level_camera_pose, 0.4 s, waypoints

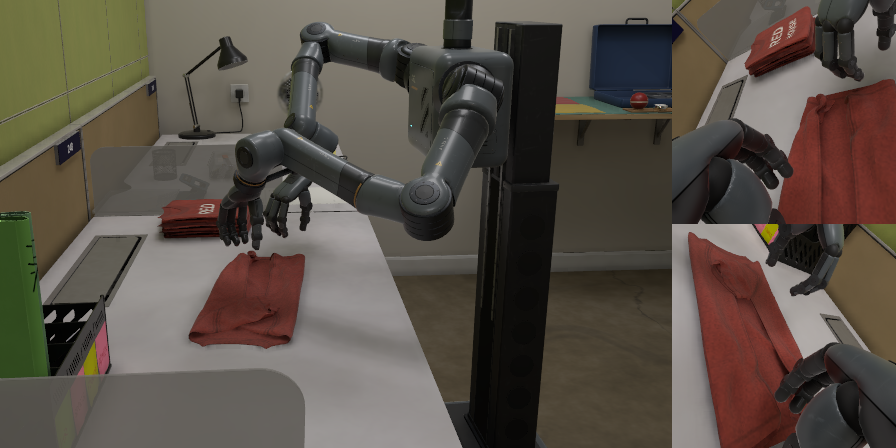R -104 530 1720, 0 100 1, -74 0 -68, 47, tips 17 15 124, 26 78 125, 6 78 125, -15 78 121. L -185 492 1508, 7 99 -8, 59 -10 -80, 47, tips 17 -15 124, 26 -78 125, 6 -78 125, -15 -79 121. Base. Camera 1364, 0 29 96, 100 0 0
R474633680500600501426500432047t500500500i500500500m500500500r500500500 L454623627507599492559490420047t500500500i500500500m500500500r500500500 B500500500

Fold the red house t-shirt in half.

R476634681500600501439501421045t500501500i500499500m500499500r500499500 L449625640504600494543493410042t500499500i500502500m500502500r500502499
